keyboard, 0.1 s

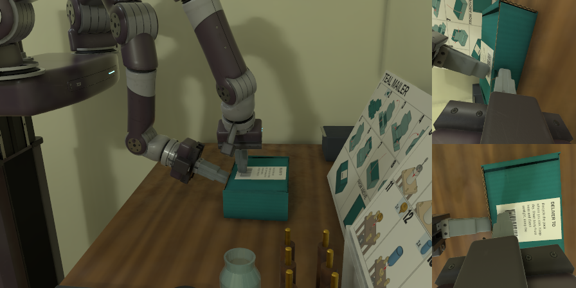R 49 345 878, 7 91 40, 99 -1 -14, 0. L 4 376 883, 89 37 -26, -36 93 9, 0. Base. Camera 1225, -1 31 95, 100 4 0

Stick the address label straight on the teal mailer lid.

R> a3
